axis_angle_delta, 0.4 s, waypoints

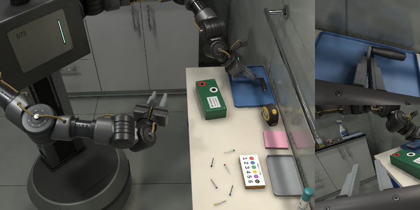R 514 193 147, -51 86 -5, 86 51 -3, 28. L 619 610 42, 58 50 -65, 69 -72 6, 5. Camera 1206 -396 961, -56 47 -68, 69 73 -7

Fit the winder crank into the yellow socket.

right position: -0.1 0.0 0.0
left position: -2.8 -8.9 5.8; rotation: -0.06 -0.46 -0.89 24.7; gripper: 0.0
